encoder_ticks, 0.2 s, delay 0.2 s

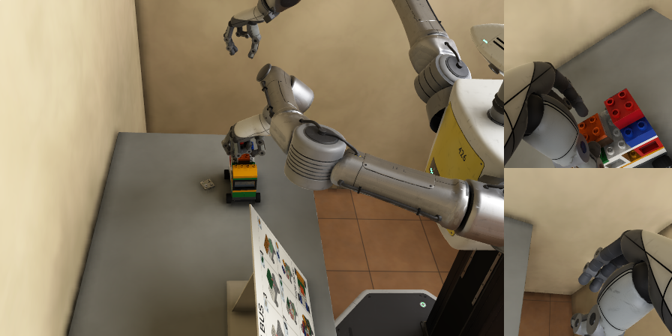R joints 109 103 -103 100 -98 65 -131, 569 -514 287, 0 0 -100, 88 -47 0, 37, tips 14 24 134, 26 77 135, 7 77 135, -11 43 71. L joints 101 4 -81 72 -120 83 -82, 565 -243 128, 3 -4 -100, -100 -9 -2, 22, tips 15 -25 122, 18 -77 124, 7 -48 73, -11 -44 66. Torso joints 616. Base. Camera 641 878 1076, -7 -75 -66, -100 4 6
3286,3216,882,3185,929,2791,562,37,14,24,134,26,77,135,7,77,135,-11,43,71,3194,2091,1124,2868,685,2995,1118,22,15,-25,122,18,-77,124,7,-48,73,-11,-44,66,616,0,0,2048

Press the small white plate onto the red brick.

3286,3216,882,3185,929,2791,562,37,15,24,134,26,77,135,7,78,135,-11,43,71,3215,2102,1139,2873,703,3008,1107,22,15,-24,122,17,-78,124,7,-47,79,-10,-43,70,616,0,0,2048
